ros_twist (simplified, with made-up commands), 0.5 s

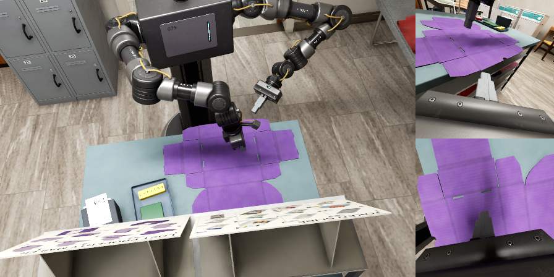R 563 92 60, 9 24 -97, 99 -11 7, 0. L 374 198 16, 57 -75 -34, -80 -60 0, 0. Base. Camera 1301 -112 1279, -55 6 -83, 23 97 -8

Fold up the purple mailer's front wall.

right_twist: {linear: {x: 0.027, y: 0.003, z: -0.025}, angular: {x: 0.12, y: 0.10, z: -0.46}}
right_gripper: {position: 0.000}
left_twist: {linear: {x: -0.015, y: -0.025, z: -0.036}, angular: {x: 0.00, y: 0.00, z: 0.00}}
left_gripper: {position: 0.000}
cmd_vel: {linear: {x: 0.000, y: 0.000}, angular: {z: 0.000}}
